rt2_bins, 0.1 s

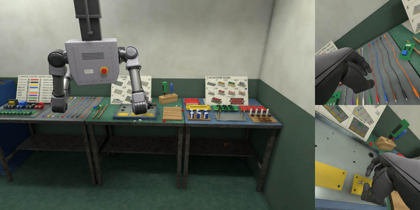R 288 -345 835, 0 -2 -100, 85 -53 1, 8, tips 15 30 109, 22 62 110, 5 44 74, -11 40 66, -27 38 60. L 460 310 1008, 0 0 -100, -100 0 0, 19, tips 15 -30 124, 22 -63 125, 5 -64 125, -12 -63 122, -32 -65 109. Base. Camera -1302 -136 1599, 90 -18 -40, -20 -98 -1

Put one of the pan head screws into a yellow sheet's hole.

0 127 127 128 141 124 127 236 128 128 128 128 128 128 128 128 128 128 128 128 128 128 128 128 128 128 128 128 128 206 128 128 128 128 128 128 128 128 128 128 128 128 128 128 128 128 128 128
